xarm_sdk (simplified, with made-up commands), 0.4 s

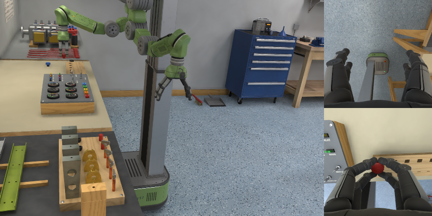R 459 -189 156, 0 -1 -100, -2 -100 1, 0, tips 19 -8 145, 18 8 145, -18 7 145, -18 -9 146. L 4 633 168, 0 0 -100, 100 -3 0, 126, tips 18 74 147, 18 -74 147, -18 -74 147, -18 74 147. Base. Camera 486 1888 647, -30 -88 -37, -95 29 9
right.set_servo_cartesian([458.6, -189.2, 155.6, 179.4, 0.1, -0.9])
right.set_gripper_position(2)
right.move_thumb(19.3, -8.4, 144.5)
right.move_index(18.4, 7.9, 145.0)
right.move_middle(-18.4, 6.5, 144.7)
right.move_ring(-18.4, -9.2, 145.6)
left.set_servo_cartesian([4.2, 633.1, 168.2, 179.9, -0.1, 88.5])
left.set_gripper_position(850)
left.move_thumb(18.4, 74.0, 146.6)
left.move_index(18.4, -74.1, 146.5)
left.move_middle(-18.4, -74.1, 146.5)
left.move_ring(-18.4, 74.1, 146.5)
base.move(0.0, 0.0, 0.0)

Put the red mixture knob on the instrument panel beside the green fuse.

right.set_servo_cartesian([443.0, -92.8, 154.8, 179.9, 0.1, 12.8])
right.set_gripper_position(0)
right.move_thumb(18.2, -1.9, 141.5)
right.move_index(18.4, -5.0, 139.0)
right.move_middle(-18.4, -4.7, 139.5)
right.move_ring(-18.4, 5.4, 138.7)
left.set_servo_cartesian([4.1, 633.1, 168.2, 179.8, -0.1, 88.5])
base.move(-0.1, -0.1, 0.0)
